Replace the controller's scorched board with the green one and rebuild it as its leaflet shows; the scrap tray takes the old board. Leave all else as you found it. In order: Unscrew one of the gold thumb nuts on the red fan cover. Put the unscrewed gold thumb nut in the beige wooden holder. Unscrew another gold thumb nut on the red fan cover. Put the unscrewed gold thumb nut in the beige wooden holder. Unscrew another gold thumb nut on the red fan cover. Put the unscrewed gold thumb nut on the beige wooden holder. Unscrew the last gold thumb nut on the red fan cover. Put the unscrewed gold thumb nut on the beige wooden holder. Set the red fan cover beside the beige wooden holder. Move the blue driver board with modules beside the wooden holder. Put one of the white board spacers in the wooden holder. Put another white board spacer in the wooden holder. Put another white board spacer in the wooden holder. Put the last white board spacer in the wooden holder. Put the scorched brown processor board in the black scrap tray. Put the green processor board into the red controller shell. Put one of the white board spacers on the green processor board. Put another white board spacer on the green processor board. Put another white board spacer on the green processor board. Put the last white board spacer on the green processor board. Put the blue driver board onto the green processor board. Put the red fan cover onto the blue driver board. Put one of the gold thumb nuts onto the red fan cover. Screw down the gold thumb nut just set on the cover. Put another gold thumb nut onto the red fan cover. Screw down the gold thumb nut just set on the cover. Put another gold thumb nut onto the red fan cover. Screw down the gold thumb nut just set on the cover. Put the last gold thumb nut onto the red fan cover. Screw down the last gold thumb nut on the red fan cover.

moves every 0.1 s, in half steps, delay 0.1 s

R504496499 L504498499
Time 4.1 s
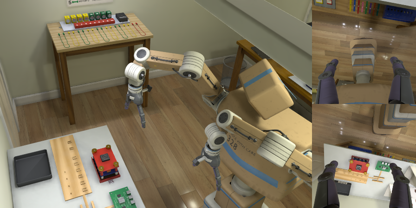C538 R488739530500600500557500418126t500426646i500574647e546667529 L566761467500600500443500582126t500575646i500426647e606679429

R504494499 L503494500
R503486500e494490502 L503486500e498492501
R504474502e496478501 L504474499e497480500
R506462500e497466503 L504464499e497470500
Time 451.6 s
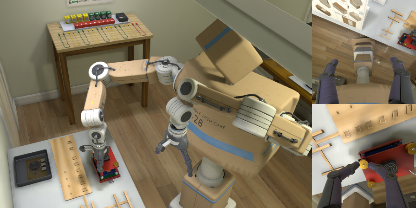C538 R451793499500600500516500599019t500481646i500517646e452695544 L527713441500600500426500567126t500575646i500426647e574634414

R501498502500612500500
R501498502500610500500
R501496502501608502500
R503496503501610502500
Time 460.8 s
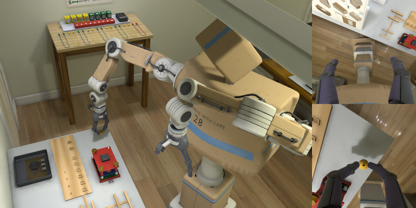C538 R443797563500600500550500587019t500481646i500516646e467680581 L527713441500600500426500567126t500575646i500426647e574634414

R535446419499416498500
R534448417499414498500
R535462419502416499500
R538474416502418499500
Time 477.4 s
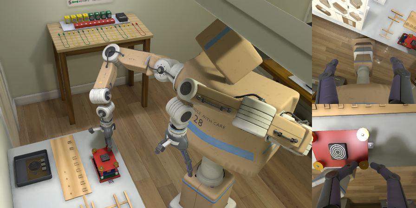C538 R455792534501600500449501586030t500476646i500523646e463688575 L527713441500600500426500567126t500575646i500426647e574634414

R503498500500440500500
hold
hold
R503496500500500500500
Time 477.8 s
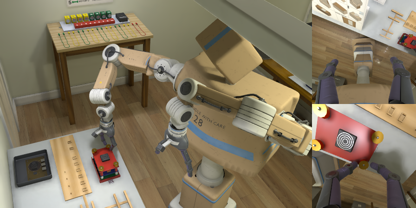C538 R455792534501600500428501569030t500476646i500523646e463688575 L527713441500600500426500567126t500575646i500426647e574634414

hold
Rt500505500i500496500
hold
Rt500505500i500496500
Rt500501500i500496500
Ri500496500
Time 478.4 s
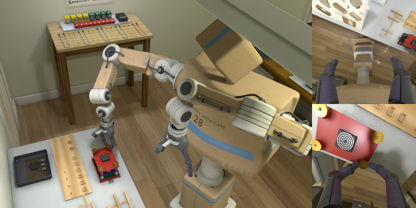C538 R455792534501600500428501569022t500480646i500518647e463688575 L527713441500600500426500567126t500575646i500426647e574634414

Ri500495500
Rt500505498i500495498
Rt500510497i500490496
R503496500500508500500t500513496i500485494
R503496500500544500500t500512496
R503496500500582500500t500512496i500485494
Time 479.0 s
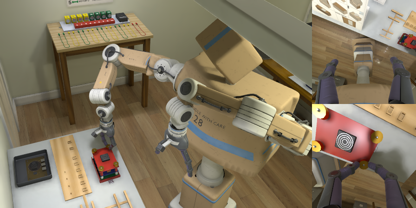C538 R455792534501600500439501579019t500482646i500517646e463688575 L527713441500600500426500567126t500575646i500426647e574634414

R503496500501598502500
R503496500501602502500
R503496500500604500500
R503496500500604500500
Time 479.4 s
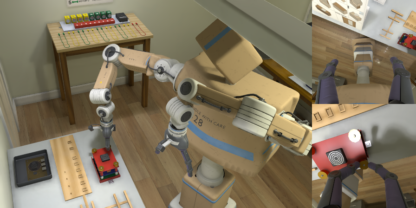C538 R455792534501600499509501600019t500482646i500517646e463688575 L527713441500600500426500567126t500575646i500426647e574634414

R503498500500606500500
R503498500500604500500
R503496500500604500500
R503496500501602502500
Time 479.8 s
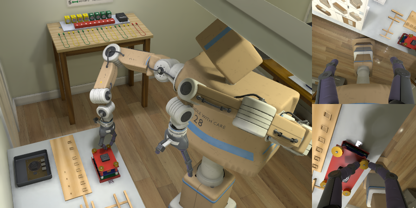C538 R455792534500600499577500564019t500482646i500517646e464688576 L527713441500600500426500567126t500575646i500426647e574634414

R503498500501604502500
R503498500500602500500
R503496500500602500500
R503496500500602500500
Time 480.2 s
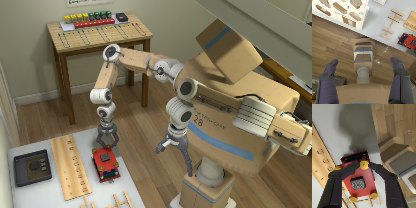C538 R455792534500600500600500491019t500482646i500518646e464689576 L527713441500600500426500567126t500575646i500426647e574634414

R503498500500602500500
R503498500500602500500
R502496499500602500500
R502496499500604500500
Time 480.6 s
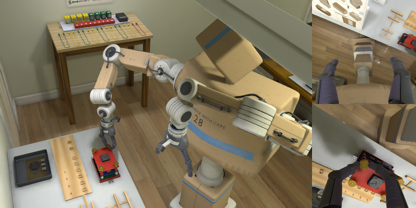C538 R455793534500600500565500424019t500482646i500518646e464689576 L527713441500600500426500567126t500575646i500426647e574634414

R503498500500606500500
R503498500501604502500
R500496500501604502500
R500498500500604500500
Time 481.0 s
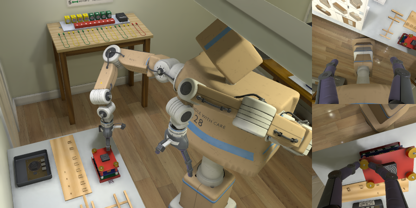C538 R455793534500600501491501400019t500482646i500518646e464690575 L527713441500600500426500567126t500575646i500426647e574634414

R501498502500602500500
R501496502500604500500
R501498502500602500500
R501498502498604501500
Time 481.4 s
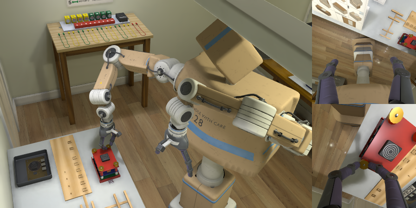C538 R455793534501600501424501435019t500482646i500518646e464690575 L527713441500600500426500567126t500575646i500426647e574634414

R501498502501604502500
R501498502501596502500
R501498502500560500500
R501496502500522500500
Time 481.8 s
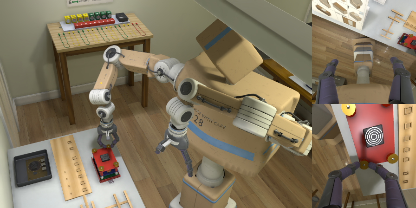C538 R455793534501600500400501493019t500482646i500517646e464690576 L527713441500600500426500567126t500575646i500426647e574634414

hold
hold
R501498502498496501500t500508497i500488496
R501496502500484500500t500503499i500496499
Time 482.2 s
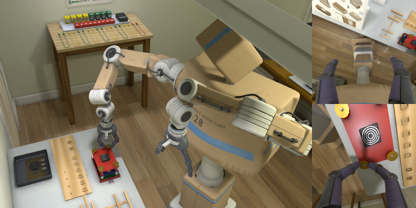C538 R455793534501600500400501495019t500482646i500517646e464690576 L527713441500600500426500567126t500575646i500426647e574634414

R503496500501448502500t500499500i500501500
R503498500500410500500t500497500i500503500
R504498502500392500500t500496500i500505500
R503496500500388500500
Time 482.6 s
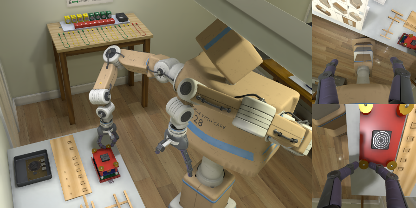C538 R455793534500600501420501440025t500478646i500520646e464690575 L527713441500600500426500567126t500575646i500426647e574634414

R503496500500392500500i500503500
R504496499500388500500t500499500
R504496499500388500500
R503496500500390500500
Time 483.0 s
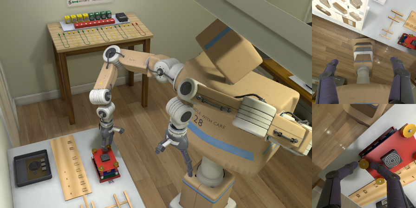C538 R455793534500600501490501400030t500476646i500523646e464690575 L527713441500600500426500567126t500575646i500426647e574634414

R503498500500392500500
R503498500500388500500
R503496500500388500500
R503496500500392500500
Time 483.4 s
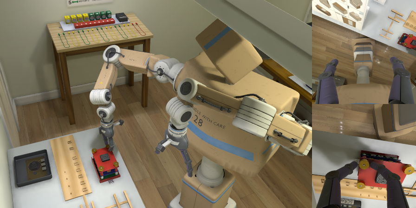C538 R455793534499600500567501425030t500476646i500523646e464690576 L527713441500600500426500567126t500575646i500426647e574634414

R503496500500390500500
R504496502500388500500
R504496502500390500500
R503498500500388500500
